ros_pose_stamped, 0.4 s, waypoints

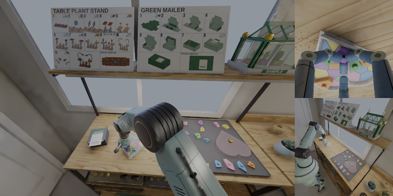R 413 379 28, 0 -1 -100, 78 63 0, 9, tips 0 -13 132, 11 6 132, -11 6 132. Base. Camera 57 215 722, 81 5 -58, 6 -100 0
pose: {position: {x: 0.4128, y: 0.3793, z: 0.0276}, orientation: {x: 0.432, y: 0.902, z: -0.003, w: 0.001}}
gripper: {position: 0.0090}
thumb: {thumb_x: 0.0000, thumb_y: -0.0125, thumb_z: 0.1316}
index: {index_x: 0.0106, index_y: 0.0063, index_z: 0.1318}
middle: {middle_x: -0.0111, middle_y: 0.0061, middle_z: 0.1318}
base: {forward: 0.0000, left: 0.0000, turn_left: 0.000}

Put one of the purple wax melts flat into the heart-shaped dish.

pose: {position: {x: 0.4136, y: 0.3793, z: 0.0183}, orientation: {x: 0.429, y: 0.903, z: -0.004, w: 0.003}}
gripper: {position: 0.0000}
thumb: {thumb_x: 0.0000, thumb_y: -0.0076, thumb_z: 0.1285}
index: {index_x: 0.0024, index_y: 0.0024, index_z: 0.1266}
middle: {middle_x: -0.0025, middle_y: 0.0015, middle_z: 0.1258}
base: {forward: 0.0000, left: -0.0002, turn_left: 0.000}
